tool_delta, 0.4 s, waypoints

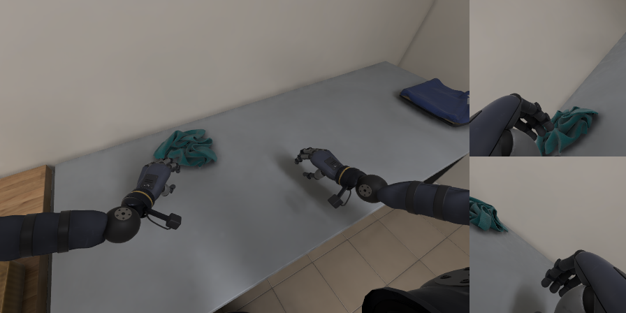R 232 577 468, -32 83 46, -46 -56 69, 34, tips 15 23 124, 21 71 125, 4 72 125, -13 72 122, -28 74 109. L -182 528 387, 11 82 56, -15 57 -81, 34, tips 15 -22 124, 21 -71 125, 4 -72 125, -12 -72 122, -27 -74 109. Base. Head -15 48. Camera 1453, 0 74 67, 100 0 0

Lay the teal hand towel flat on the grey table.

R500500500500500500499t500500500i500500500m500501500r500501500l500500500 L562451605507496495499t500499500i500501500m500501500r500501500l500500500 B500500500
